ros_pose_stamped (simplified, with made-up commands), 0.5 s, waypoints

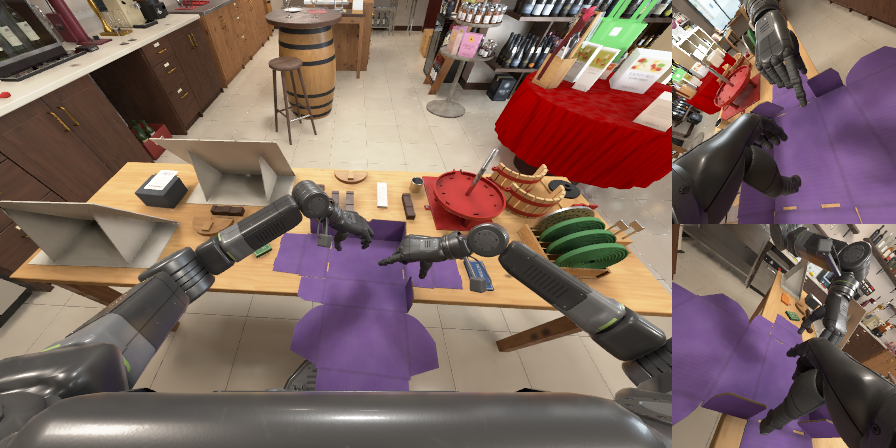R 351 -182 905, 4 19 -98, 24 95 19, 72, tips 15 -13 123, 15 105 124, 7 43 74, -10 40 66, -21 39 60. L 425 -47 908, -1 1 -100, -16 99 1, 58, tips 15 -11 124, 21 -83 125, 4 -85 125, -12 -83 122, -28 -85 109. Base. Head 0 52. Camera 66 -2 1465, 62 0 -78, 0 -100 0
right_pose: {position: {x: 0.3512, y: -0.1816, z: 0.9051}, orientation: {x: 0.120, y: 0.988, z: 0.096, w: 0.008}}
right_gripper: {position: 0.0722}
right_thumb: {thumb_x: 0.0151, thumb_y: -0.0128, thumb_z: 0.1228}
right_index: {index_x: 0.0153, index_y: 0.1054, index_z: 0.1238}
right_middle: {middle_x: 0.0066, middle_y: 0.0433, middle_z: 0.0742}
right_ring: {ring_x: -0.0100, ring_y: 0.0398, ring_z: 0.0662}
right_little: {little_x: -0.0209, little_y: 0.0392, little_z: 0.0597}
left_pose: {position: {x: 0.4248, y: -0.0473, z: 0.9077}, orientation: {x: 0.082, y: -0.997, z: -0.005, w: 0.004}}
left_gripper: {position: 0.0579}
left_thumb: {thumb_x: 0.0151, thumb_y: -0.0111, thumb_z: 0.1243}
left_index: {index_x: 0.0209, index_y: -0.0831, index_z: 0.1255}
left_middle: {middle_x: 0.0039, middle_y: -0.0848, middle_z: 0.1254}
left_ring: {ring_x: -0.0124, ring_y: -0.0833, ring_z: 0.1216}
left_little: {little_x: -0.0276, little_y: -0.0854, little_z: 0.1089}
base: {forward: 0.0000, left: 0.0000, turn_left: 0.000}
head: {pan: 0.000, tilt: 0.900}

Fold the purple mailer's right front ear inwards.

right_pose: {position: {x: 0.3982, y: -0.2011, z: 0.9152}, orientation: {x: 0.178, y: 0.984, z: 0.002, w: 0.000}}
right_gripper: {position: 0.0720}
right_index: {index_x: 0.0157, index_y: 0.1055, index_z: 0.1240}
right_middle: {middle_x: 0.0066, middle_y: 0.0433, middle_z: 0.0741}
right_ring: {ring_x: -0.0101, ring_y: 0.0398, ring_z: 0.0656}
right_little: {little_x: -0.0212, little_y: 0.0390, little_z: 0.0592}
left_pose: {position: {x: 0.5031, y: 0.0160, z: 0.9231}, orientation: {x: 0.275, y: -0.961, z: -0.034, w: 0.010}}
left_gripper: {position: 0.0557}
left_thumb: {thumb_x: 0.0150, thumb_y: -0.0113, thumb_z: 0.1244}
left_index: {index_x: 0.0209, index_y: -0.0823, index_z: 0.1254}
left_middle: {middle_x: 0.0039, middle_y: -0.0827, middle_z: 0.1249}
left_ring: {ring_x: -0.0125, ring_y: -0.0827, ring_z: 0.1216}
left_little: {little_x: -0.0277, little_y: -0.0854, little_z: 0.1087}
base: {forward: 0.0001, left: 0.0001, turn_left: 0.000}
